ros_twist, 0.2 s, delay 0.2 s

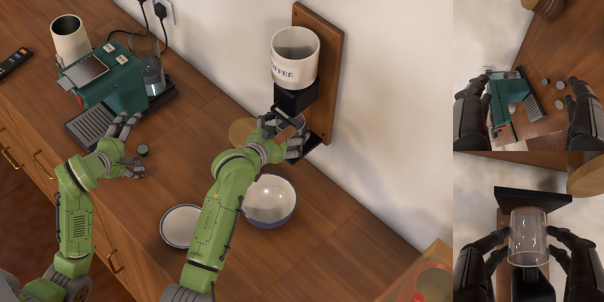R 858 143 220, 89 22 -41, -24 97 0, 56, tips 18 -36 146, 18 36 146, -18 39 146, -18 -39 146. L 563 388 195, 73 36 -58, -42 -42 -80, 126, tips 18 74 147, 18 -74 147, -18 -74 147, -18 74 147. Camera 156 -525 1451, 36 47 -80, 75 -66 -5

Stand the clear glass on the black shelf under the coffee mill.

right_twist: {linear: {x: 0.010, y: 0.002, z: -0.020}, angular: {x: 0.00, y: 0.00, z: 0.00}}
right_gripper: {position: 0.042}
right_thumb: {thumb_x: 0.000, thumb_y: 0.000, thumb_z: 0.000}
right_index: {index_x: 0.000, index_y: 0.000, index_z: 0.000}
right_middle: {middle_x: 0.000, middle_y: 0.000, middle_z: 0.000}
right_ring: {ring_x: 0.000, ring_y: 0.000, ring_z: 0.000}
left_twist: {linear: {x: 0.000, y: 0.000, z: 0.000}, angular: {x: 0.00, y: 0.00, z: 0.00}}
left_gripper: {position: 0.126}
left_thumb: {thumb_x: 0.000, thumb_y: 0.000, thumb_z: 0.000}
left_index: {index_x: 0.000, index_y: 0.000, index_z: 0.000}
left_middle: {middle_x: 0.000, middle_y: 0.000, middle_z: 0.000}
left_ring: {ring_x: 0.000, ring_y: 0.000, ring_z: 0.000}
